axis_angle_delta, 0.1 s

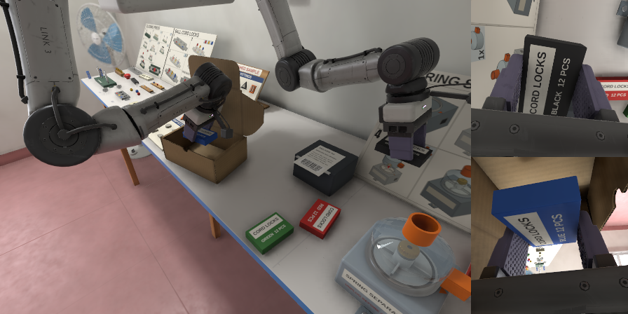R 106 -31 103, -44 -12 -89, 26 -96 0, 54. L 558 223 152, 32 1 -95, 3 -100 0, 54. Base. Camera 682 -315 446, -66 48 -58, 61 79 -5

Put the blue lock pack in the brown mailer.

right position: 0.1 0.0 -3.8; rotation: 0.45 -0.84 -0.29 0.2; gripper: 4.2
left position: 0.0 0.0 0.0; gripper: 4.2
